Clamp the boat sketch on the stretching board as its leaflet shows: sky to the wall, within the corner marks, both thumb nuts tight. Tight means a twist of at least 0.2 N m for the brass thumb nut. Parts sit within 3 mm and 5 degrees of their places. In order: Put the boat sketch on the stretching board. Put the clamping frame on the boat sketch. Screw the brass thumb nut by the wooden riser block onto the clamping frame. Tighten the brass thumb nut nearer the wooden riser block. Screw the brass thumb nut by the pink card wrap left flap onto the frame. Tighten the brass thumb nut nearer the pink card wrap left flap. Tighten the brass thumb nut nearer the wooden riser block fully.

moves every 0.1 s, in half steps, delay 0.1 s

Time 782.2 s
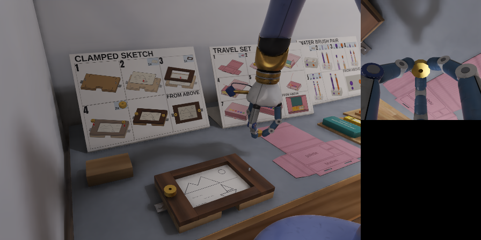C525 R554580399500600501558500581021t500481646i516509646m485508646e545468336

R491494475499396499500
R489498473499396499500
R489500476500394500500
R489500476499394501500
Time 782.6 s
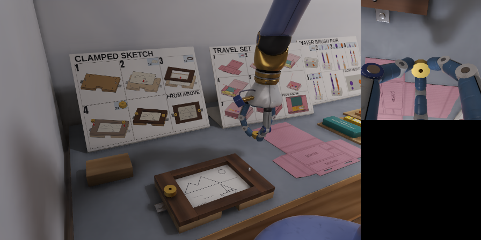C525 R552580394500600501486499599021t500481646i516509646m485508646e550465332

R491498475499396499500
R489498476499396499500
R489500476499396499500
R491500478500394500500
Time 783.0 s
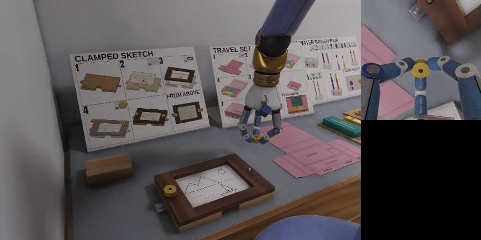C525 R550579389500600500422500562021t500481646i516509646m485508646e555462329

R491500475500394500500
R491498475500394500500
R491498475499396499500i484490491m516492491
R489498476499396499500
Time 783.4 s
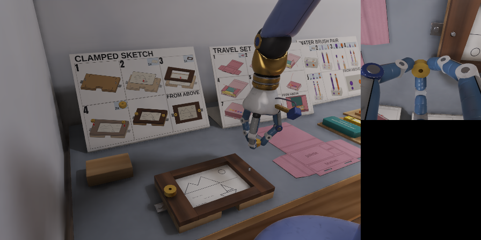C525 R548580384500600500400500490021t500481646i516509646m485508646e559460327

R489500473500394500500
R488500472500394500500
R488500469500396500500
R486502468500396500500
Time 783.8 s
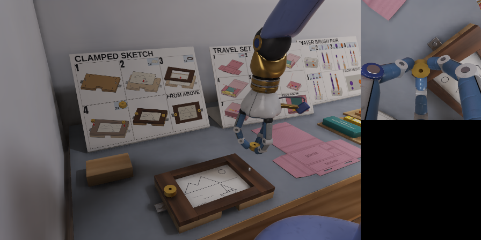C525 R546579378500600500435500424021t500481646i517509646m486509646e562459324

R486504465500400500500
R488508466500428500500
R489510471500458500500
R492506482499482501500
